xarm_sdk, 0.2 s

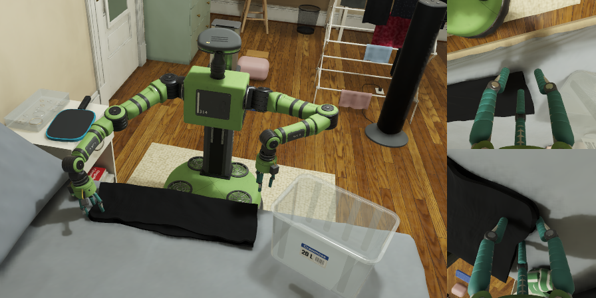R 588 -382 17, 0 25 -97, 87 -48 -12, 54. L 369 273 109, 0 0 -100, -26 97 0, 50. Camera 1692 281 1222, -80 -11 -58, -18 98 6
right.set_servo_cartesian([588.4, -381.9, 16.9, -172.7, -12.6, 59.1])
right.set_gripper_position(452)
left.set_servo_cartesian([369.3, 273.1, 109.2, 180.0, 0.2, -165.0])
left.set_gripper_position(420)

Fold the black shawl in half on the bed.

right.set_servo_cartesian([588.6, -368.9, 15.9, -172.1, -13.0, 59.0])
right.set_gripper_position(365)
left.set_servo_cartesian([370.0, 273.1, 108.8, 180.0, 0.2, -165.0])
